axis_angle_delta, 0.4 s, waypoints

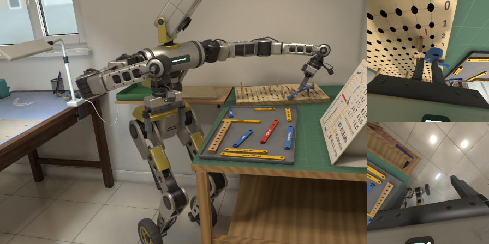R 490 -310 163, 0 0 -100, 0 -100 0, 110. L 280 611 72, -34 -33 -88, 52 -84 12, 20. Base. Camera 1394 -813 564, -80 50 -34, 56 83 -9

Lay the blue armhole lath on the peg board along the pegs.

right position: 0.0 0.0 0.0
left position: 0.0 0.0 -0.7; rotation: 0.84 0.55 0.01 1.6; gripper: 0.0
base: 0.0 0.0 0.0
